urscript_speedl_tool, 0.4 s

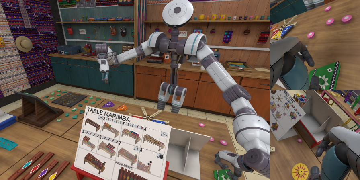R -212 379 951, 0 100 0, 15 0 -99, 16, tips 24 33 133, 26 83 135, 9 54 93. L 481 696 468, 1 100 0, 32 0 -95, 16, tips 24 -33 133, 26 -84 135, 9 -54 93. Base. Camera 1536, 0 43 90, 100 -1 0

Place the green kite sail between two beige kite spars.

speedl(in_tool([0.000, 0.000, 0.000, 0.00, 0.00, 0.00]), a=5) # right
rq_move(220) # right
set_thumb([0.000, 0.000, 0.000]) # right
set_index([0.000, 0.000, 0.000]) # right
set_middle([0.000, 0.000, 0.000]) # right
speedl(in_tool([0.001, 0.024, 0.018, 0.00, 0.00, 0.00]), a=5) # left
rq_move(221) # left
set_thumb([0.000, 0.000, 0.000]) # left
set_index([0.000, 0.000, 0.000]) # left
set_middle([0.000, 0.000, 0.000]) # left
set_base([0.000, 0.000, 0.000])
